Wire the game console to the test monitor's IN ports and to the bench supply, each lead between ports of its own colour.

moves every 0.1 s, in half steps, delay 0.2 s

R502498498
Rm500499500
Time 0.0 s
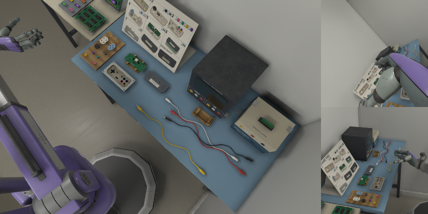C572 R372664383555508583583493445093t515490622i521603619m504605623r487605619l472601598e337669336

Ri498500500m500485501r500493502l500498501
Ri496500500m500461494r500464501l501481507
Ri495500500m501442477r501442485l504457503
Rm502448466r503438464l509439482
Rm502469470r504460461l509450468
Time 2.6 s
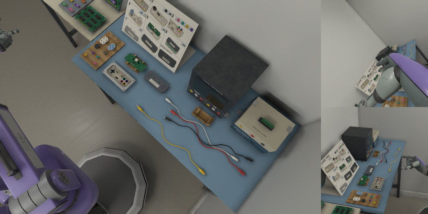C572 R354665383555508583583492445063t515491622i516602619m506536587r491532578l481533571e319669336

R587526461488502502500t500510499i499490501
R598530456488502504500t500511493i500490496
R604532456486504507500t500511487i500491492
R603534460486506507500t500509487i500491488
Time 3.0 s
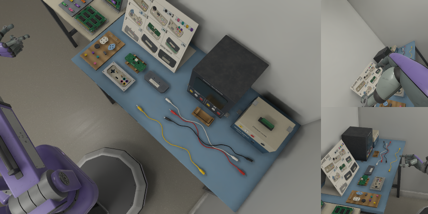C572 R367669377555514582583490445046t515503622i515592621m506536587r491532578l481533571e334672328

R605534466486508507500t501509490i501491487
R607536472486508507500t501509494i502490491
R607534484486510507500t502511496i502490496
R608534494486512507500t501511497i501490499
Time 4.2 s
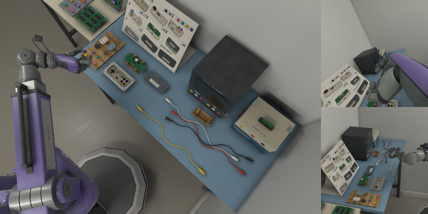C572 R432691367567542561572486432010t517527604i518567605m507536587r491532578l481533571e385679329

R605528472492518508500t500498501i499504502m500501501r500500501l501501501
R607528468492518508500i499503501
R607528462492518508500
R604530458492518508500t500499501l500500501
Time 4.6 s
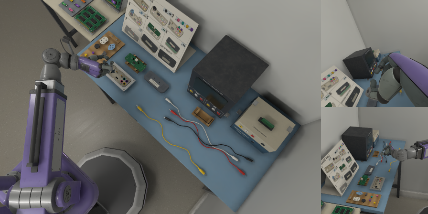C572 R456698361571550549563485424007t518529603i518565605m507536586r491531578l482532570e401682331

R600528454494516508500
R598528448494518508500
R598526444494518508500
R596526442496518508500
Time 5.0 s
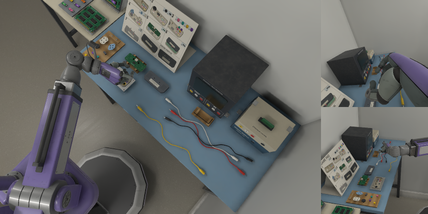C572 R476705352573556539555485418008t518528604i518567605m507537586r491531578l481532571e418684329

R594528438496518510500
R589526432496518510500
R585526429496518508500
R585528425498518508500
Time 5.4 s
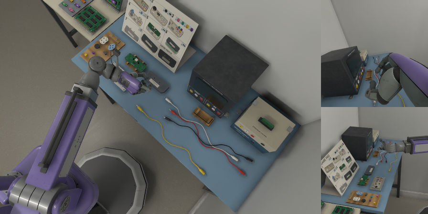C572 R492710341573562529547486413008t518528604i518567605m507537586r491531578l481532571e435686324

R581528423498518510500
R579526421498518510500
R575526417498518510500
R573528415498518510500
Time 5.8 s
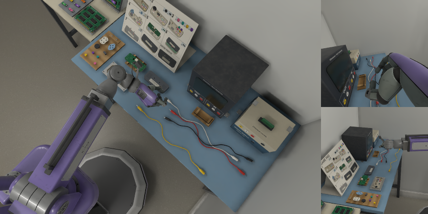C572 R509716326572567520537487408009t518528604i518567605m507537586r491531578l481532571e450689317

R569528411500516510500
R567528411500516510500
R571528415500518510500
R577530423502518510500
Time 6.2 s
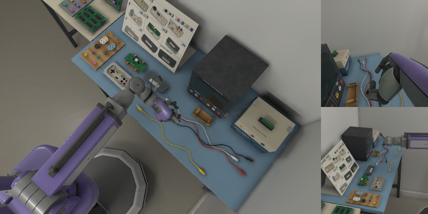C572 R523722308569572512528490404009t518528604i518567605m507537586r491531578l481532571e464691307

R587530433502516508500
R594532440502514508500
R598532446504514510500
R600532448504514510500
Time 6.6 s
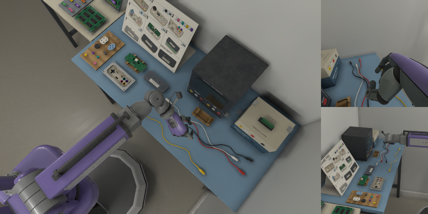C572 R539729293565576506517492402009t518528604i518567605m507537586r491531578l481532571e482694300

R602532450504512508500
R600532454504510508500
R592528456506510506500
R581524463506508506500
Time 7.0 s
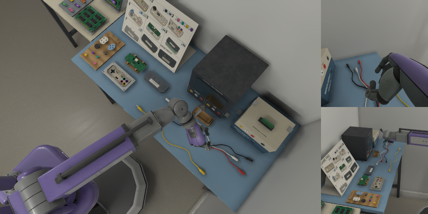C572 R558736283560580503509496401009t518528604i518567605m507537586r491531578l481532571e504697295

R559516474
R539510482502502502500
R516504491500502500500
hold
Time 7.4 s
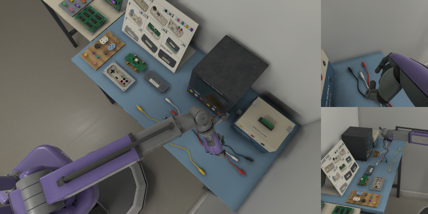C572 R573741276557582503505500400009t518528604i518567605m507537586r491531578l481532571e518699291

hold
hold
hold
R500498498
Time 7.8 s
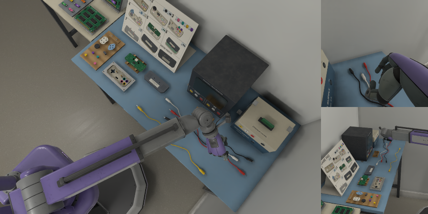C572 R574741276557582502504500400009t518528604i518567605m507537586r491531578l481532571e519700291

hold
R500496498
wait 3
R506502494502500500500
R516504489504500502500
R531510481506500504500
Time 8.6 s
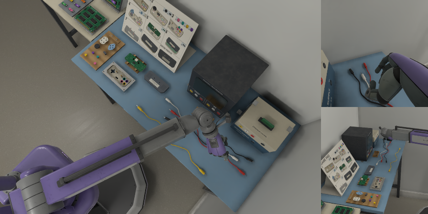C572 R574741276557582502504500400009t518528604i518567605m507537586r491531578l481532571e519699290

R545516474508500506500
R557528468510500508500
R561534466510500508500
R557536468510498508500
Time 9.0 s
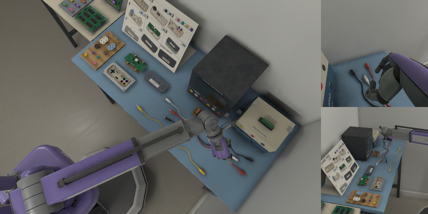C572 R581744272555583506504505400009t518528604i518567605m507537586r491531578l481532571e528700285

R547534472508498506500
R533526481506500504500
R520516487504500504500
R508506494
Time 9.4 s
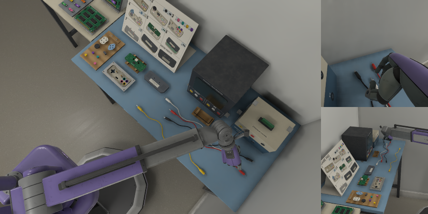C572 R592751266550586512504511401009t518528604i518567605m507537586r491531578l481532571e539704279

hold
hold
hold
hold
hold
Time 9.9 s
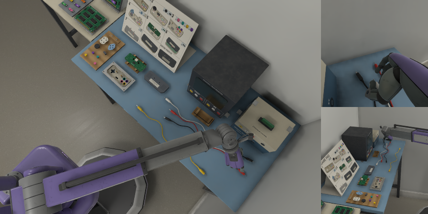C572 R593753265549586513504512401009t518528604i518567605m507537586r491531578l481532571e541705278

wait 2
R506504500
R518512501
R534524501
R546532500
R544534498
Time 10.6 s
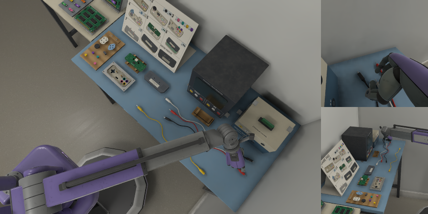C572 R597755266549586513504512401009t518528604i518567605m507537586r491531578l481532571e544707279

R534532501500500498500
R520528501
R510524500
R504518498
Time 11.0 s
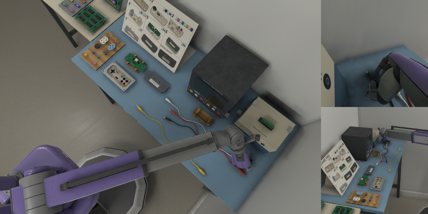C572 R604762266550586513504512401009t518528604i518567605m507537586r491531578l481532571e551713279

R500514500
Rt500502500i500499501
Rt500505500i501496501
Ri500496501
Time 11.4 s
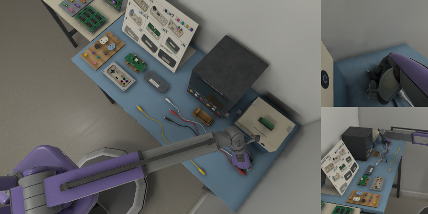C572 R605764265549586513504512401008t518528604i518566604m507537586r491531578l483532569e552715279

R502508504500500498500i500496500
Rt500503500i500496500
Ri501496500
R500508502t500500499i501496499
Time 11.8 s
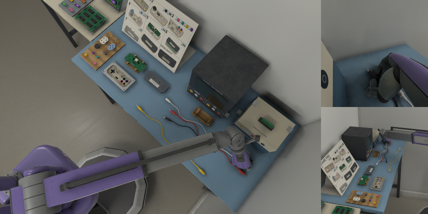C572 R605764265549586513505512401000t518533604i519561604m507537586r491531578l483532568e552715279

Ri500499499r500500499l499500502
Rt500503498i500498498m500498496r500499496l500500499
Rr500499496l500499496
Rt501504498i501496498m500498496r500499496
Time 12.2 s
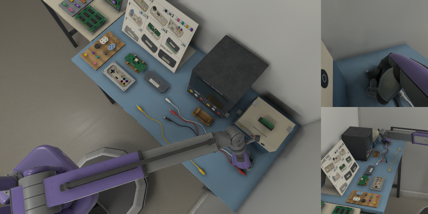C572 R605764265549586513505512401000t518533604i519559604m507536586r491531577l483532568e552715279

Rt500503499m500498496r500499496l501499496
Rm500498496r500499496l501500496
Rm500499496r500499496
Rm500499496r500499496l500500497
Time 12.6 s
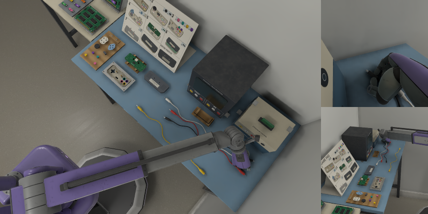C572 R605764265549586512505512401000t518536603i519558603m507534580r491530573l484531562e552715279

Rm500499496r501499496
hold
Rm500500497r500500496
hold
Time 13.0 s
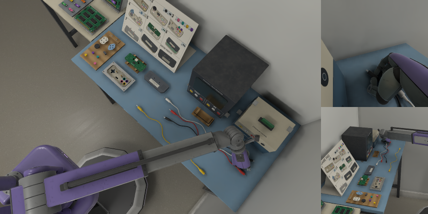C572 R605765265550586512505512401000t518536603i519558603m507532576r492529569l483531559e552716279

hold
hold
R500502502t500502498i501495498m500500498r500500497
R498498502t500503498m500500497l501500499
R496490504r500500496
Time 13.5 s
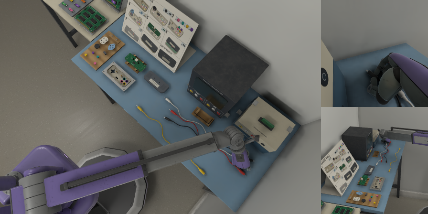C572 R605765265550586512504512401000t518536603i519558603m507533574r492529567l483531559e552716279

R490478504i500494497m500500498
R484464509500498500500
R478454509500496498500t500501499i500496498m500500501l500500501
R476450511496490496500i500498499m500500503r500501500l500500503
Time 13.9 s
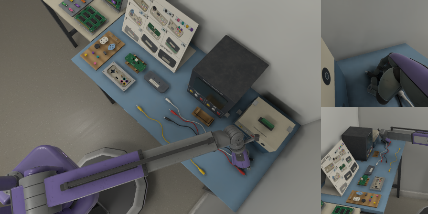C572 R604762266550586513505512401000t518537603i519558603m507533571r492529565l483531557e550712280

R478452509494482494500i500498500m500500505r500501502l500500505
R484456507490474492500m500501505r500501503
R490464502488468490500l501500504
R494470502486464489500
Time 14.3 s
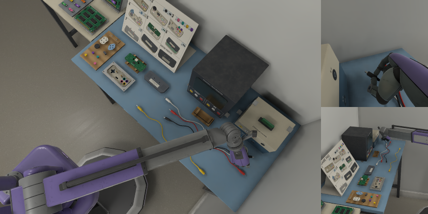C572 R599752269551585515516508402000t518537604i519557604m507533575r492530568l483531560e543706280

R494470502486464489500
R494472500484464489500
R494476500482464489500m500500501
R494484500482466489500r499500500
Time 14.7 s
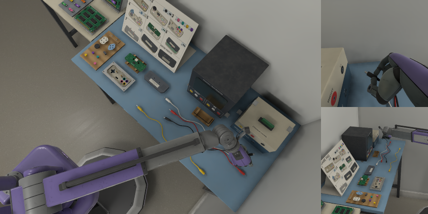C572 R599747269553583519537497407000t518536604i519557604m507533576r492530569l483531562e535705276

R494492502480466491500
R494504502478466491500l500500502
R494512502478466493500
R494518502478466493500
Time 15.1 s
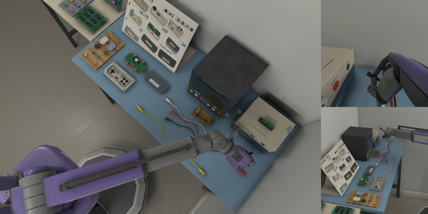C572 R598744270553582520557482420000t518536604i519557604m507533577r492530570l483531562e529707272

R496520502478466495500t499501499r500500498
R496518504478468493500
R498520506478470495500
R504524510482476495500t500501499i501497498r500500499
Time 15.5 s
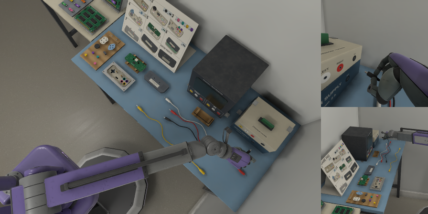C572 R597748270552583519573468440000t518536604i519557604m507533577r491530570l482530563e525713267

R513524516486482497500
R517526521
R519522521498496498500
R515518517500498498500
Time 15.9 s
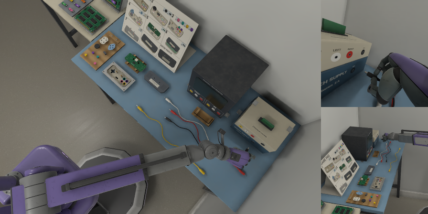C572 R599753273552584517580459456000t518536604i520557603m507533577r492530570l482530563e526718267

R510510512
R504504506
hold
hold
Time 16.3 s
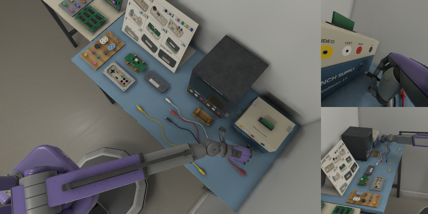C572 R602757276552583517580458457000t518536604i520557603m507533577r492530570l482530563e529721269

hold
R504498504502506500500
R508496510506510498500
R511496514
R510496512502504498500
